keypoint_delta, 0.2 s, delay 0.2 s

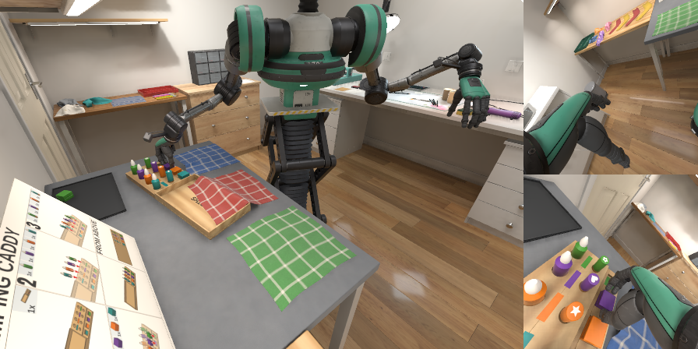R -396 474 876, 0 100 2, -77 -1 64, 36, tips 15 21 124, 24 72 125, 6 73 125, -10 42 60, -22 40 54. L 687 290 834, 0 100 0, 17 0 99, 96, tips 15 12 123, 21 -106 124, 4 -106 125, -13 -107 122, -28 -104 102. Base. Camera 512, -1 52 85, 100 2 0

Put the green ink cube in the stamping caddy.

R500465501503500496497500502t500500500i500501500m500500500r500498504l500500503 L500500500 B500500500
